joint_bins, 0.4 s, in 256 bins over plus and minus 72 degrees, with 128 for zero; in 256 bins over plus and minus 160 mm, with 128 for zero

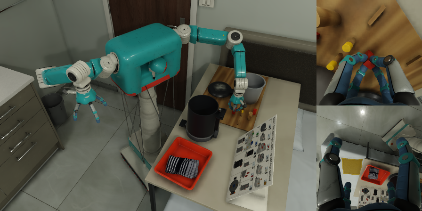R joints 54 105 -22 102 -66 115 114, 320 -494 450, 0 0 -100, 0 100 0, 126, tips 0 -73 123, 72 0 123, 0 72 123, -72 0 123. L joints 68 64 -92 89 -92 60 -25, 472 365 51, 0 0 -100, 44 -90 0, 6, tips 0 10 122, 13 0 124, 0 -10 122, -14 0 123. Torso joints 496. Base. Camera 1149 -697 1239, -59 40 -70, 59 81 -3

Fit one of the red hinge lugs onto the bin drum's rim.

128 128 128 128 128 128 128 255 128 128 128 128 128 128 128 128 128 128 128 128 140 131 133 137 133 142 135 0 128 128 128 128 128 128 128 128 128 128 128 128 128 128 128 128
